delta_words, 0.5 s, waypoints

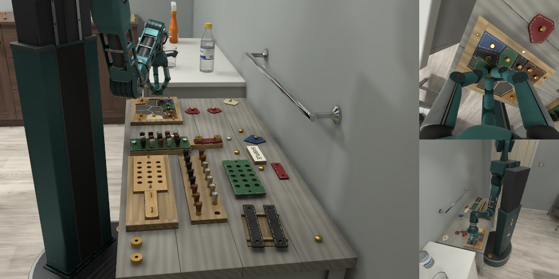R -180 500 1489, 5 100 -1, 19 -2 -98, 8, tips 0 -12 152, 11 6 152, -10 6 152. Base. Camera 576, 2 43 90, 100 -5 0

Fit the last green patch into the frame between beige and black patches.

R left 24 down 33 away 6 tipaway 1 cw 2 tipleft 3 close 8t500505497i492499496m508499496 B500500500
